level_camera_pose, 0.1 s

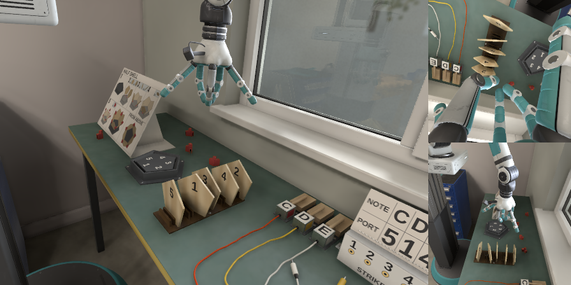R -4 173 688, -3 100 0, -5 0 100, 13, tips 0 -15 147, 113 -37 129, 8 12 147, -8 12 147, -113 -37 129. Base. Camera 486, 3 40 92, 100 -7 0
R499543422497600500495500600013t500500500i500500500m500500500r500500500l500500500 B500500500

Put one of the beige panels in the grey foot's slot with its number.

R500556419497600500524501597013
